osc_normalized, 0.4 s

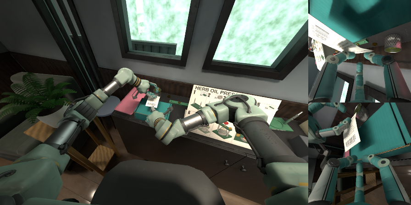R 513 65 129, 79 35 -50, -46 -21 -86, 14, tips 0 -15 146, 13 7 146, -12 7 146. L 671 63 158, 27 -65 -71, 46 73 -50, 26, tips 0 21 147, 18 -11 147, -18 -10 146. Base. Head 6 43. Camera 110 10 607, 72 8 -69, 10 -99 0

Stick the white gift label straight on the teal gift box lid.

[0.002, -0.001, 0.003, 0.011, 0.004, 0.011, 0.79, 0.000, 0.000, 0.000, 0.000, 0.000, 0.000, 0.000, 0.000, 0.000, -0.003, -0.018, -0.163, -0.010, 0.005, -0.053, 0.63, 0.000, 0.000, 0.000, 0.000, 0.000, 0.000, 0.000, 0.000, 0.000, 0.000, 0.000, 0.000, 0.000, 0.000]
